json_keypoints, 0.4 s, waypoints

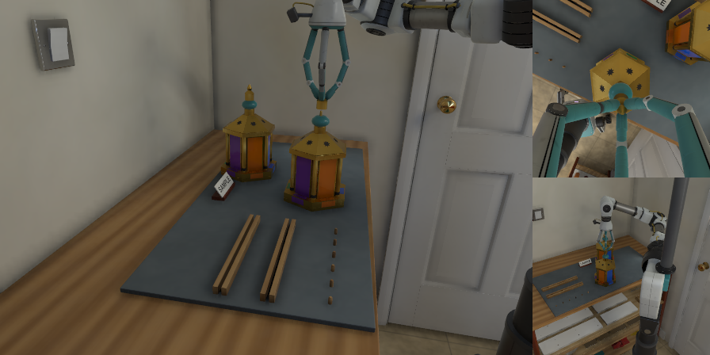R 382 -429 271, -1 0 -100, -65 -76 1, 8, tips 0 -9 199, 9 6 199, -10 6 200. Base. Camera 915 326 441, -42 -82 -38, -89 45 2
{"arm": {"points": [382.9, -428.2, 391.3, 391.2, -418.2, 271.2, 373.3, -439.1, 271.4], "thumb": [0.0, -8.5, 199.1], "index": [8.9, 5.5, 199.3], "middle": [-9.6, 6.3, 199.6]}, "base": [0.0, 0.0, 0.000]}

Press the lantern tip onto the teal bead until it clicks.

{"arm": {"points": [389.6, -422.3, 382.2, 390.5, -419.9, 261.8, 377.5, -435.1, 263.1], "thumb": [0.0, 0.4, 196.1], "index": [-6.1, -2.5, 192.3], "middle": [6.4, -1.8, 192.6]}}
